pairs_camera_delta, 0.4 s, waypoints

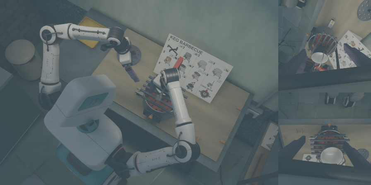R 119 33 1370, -3 39 92, -76 -61 23, 128. L -18 -122 1383, 31 44 85, -8 -87 48, 128. Base. Camera 1683, 3 -39 -92

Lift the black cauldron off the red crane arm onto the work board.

R: position x=+0 y=+0 z=+0 | L: position x=+74 y=+17 z=+15 rotation rx=+0.5 ry=+19.4 rz=+17.0
